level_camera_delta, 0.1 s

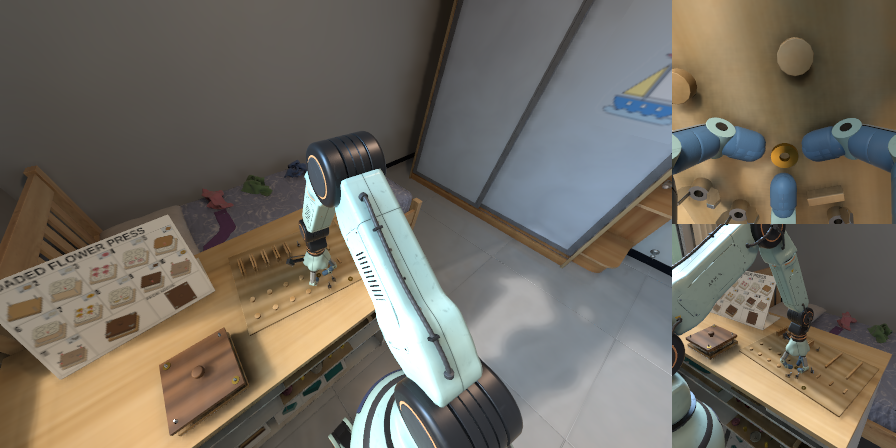R -65 744 487, 1 100 -1, 26 0 97, 27, tips 0 -22 132, 19 11 132, -19 10 132. Base. Camera 751, 0 70 72, 100 0 0

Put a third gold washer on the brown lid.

R500502500500500500494t500505500i496498500m504498500 B500500500
